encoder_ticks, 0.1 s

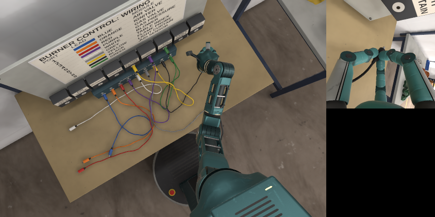R joints 42 21 92 30 -90 39, 533 -334 152, 60 -51 -62, -18 -84 51, 6, tips 0 -14 152, 4 2 147, -13 7 152. Torso joints 756. Base. Camera 269 62 1281, 11 -6 -99, -51 -86 0
2531,2283,3091,2390,1021,2495,6,0,-14,152,4,2,147,-13,7,152,756,0,0,2048

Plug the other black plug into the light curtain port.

2558,2342,3039,2436,927,2358,0,0,-6,147,4,2,147,-2,-1,145,756,0,0,2048
